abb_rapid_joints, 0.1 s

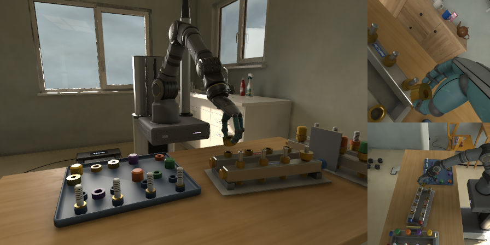R joints -19 22 -22 103 21 19 -15, 567 21 139, 0 0 -100, 100 0 0, 29, tips 13 18 104, 19 58 105, 5 61 105. Torso joints 573. Base. Camera 1050 -328 307, -90 39 -21, 39 92 0
MoveAbsJ [-19.4,22.5,-21.5,103.3,20.6,19.5,-14.9], vmax, fine, tool0;
g_MoveTo 28.8;
Set_thumb [12.7,18.1,104.1];
Set_index [19.4,58.5,104.7];
Set_middle [5.1,60.6,104.9];
Set_torso [572.7];
Set_base [0.0,0.0,0.0];

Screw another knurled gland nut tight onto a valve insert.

MoveAbsJ [-31.3,29.6,-27.0,93.4,15.7,23.5,-1.1], vmax, fine, tool0;
g_MoveTo 13.8;
Set_thumb [13.2,34.0,100.2];
Set_index [18.7,51.9,103.0];
Set_middle [4.9,51.8,102.0];
Set_base [-0.1,-0.1,0.0];
